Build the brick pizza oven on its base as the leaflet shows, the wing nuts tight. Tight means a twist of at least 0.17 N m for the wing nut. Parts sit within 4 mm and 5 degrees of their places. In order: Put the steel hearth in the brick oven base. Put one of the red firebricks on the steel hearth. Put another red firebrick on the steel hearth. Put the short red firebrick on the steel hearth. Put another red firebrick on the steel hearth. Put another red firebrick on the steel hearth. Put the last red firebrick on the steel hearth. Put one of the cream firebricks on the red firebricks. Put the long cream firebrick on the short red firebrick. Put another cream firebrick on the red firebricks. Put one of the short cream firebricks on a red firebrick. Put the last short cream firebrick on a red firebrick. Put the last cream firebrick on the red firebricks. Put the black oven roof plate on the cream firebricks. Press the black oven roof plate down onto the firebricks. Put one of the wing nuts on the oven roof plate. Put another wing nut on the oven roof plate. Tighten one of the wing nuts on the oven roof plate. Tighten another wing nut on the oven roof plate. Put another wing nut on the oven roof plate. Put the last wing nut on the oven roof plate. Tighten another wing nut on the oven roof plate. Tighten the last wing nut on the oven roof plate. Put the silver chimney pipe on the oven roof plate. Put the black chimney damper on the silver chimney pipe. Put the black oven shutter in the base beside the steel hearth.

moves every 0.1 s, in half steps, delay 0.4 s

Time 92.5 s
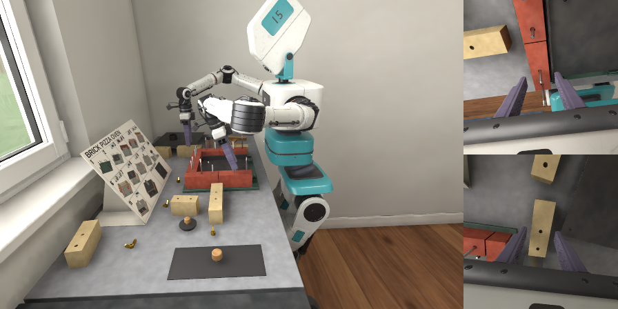C522 R437613572500600500498500600059e492528621 L499605480534594501497500600059e509539412

hold
hold
R500500500500500500460
R500500500500500500460
R500500500500500500460
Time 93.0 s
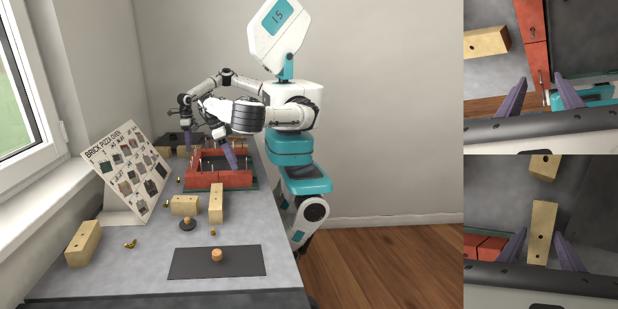C522 R437620572500600500498500600059e490531621 L499605480534594501497500600059e509539412

hold
R500500500500500500460
R500500500500500500490
R500500500500500500490
R500500500500500500490
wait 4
R500488500
R500472500
R498446499
R498426496500504500500
R494410488500512500500
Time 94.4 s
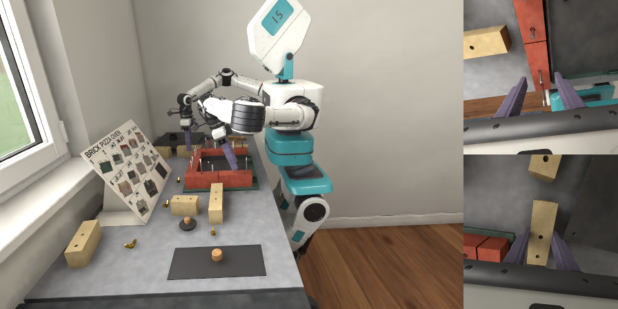C522 R437620572500600500498500600044e490531621 L499605480534594501497500600059e509539412

R488408479500524500500e507458473
R481418467500538500500e500460458
R478430458502550501500
R475440448500560503500
R478448445500566503500
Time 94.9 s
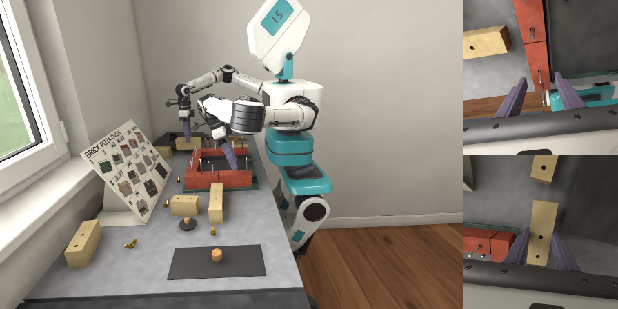C522 R437606571500600500503500600044e492525620 L499605480534594501497500600059e509539412

R490456444500568500500
R508464444500570500500
R531476446500570503500
R551484448500568503500
R566492448500566500500e525460488
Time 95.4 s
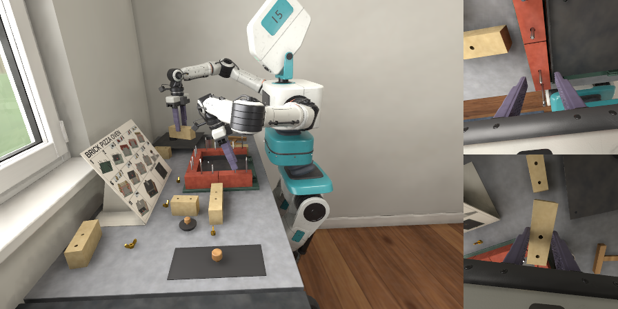C522 R431588559500600500550500586044e490517605 L499605480534594501497500600059e509539412

R569498451498564499500e528460485
R560504459498554499500
R549506469501542498500
R531508480501528498500
R515506489500514500500
